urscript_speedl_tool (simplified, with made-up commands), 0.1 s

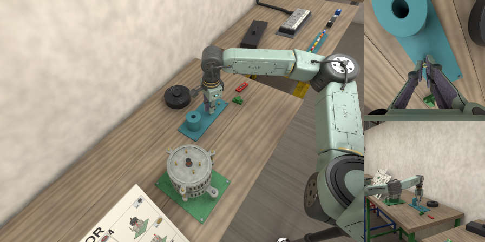R 57 650 552, 0 100 0, -36 0 93, 6. Base. Camera 700, -8 79 60, 100 10 0

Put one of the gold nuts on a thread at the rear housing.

speedl(in_tool([0.050, -0.126, -0.072, 0.00, 0.00, 0.18]), a=5)
rq_move(246)
set_base([0.000, 0.000, 0.00])
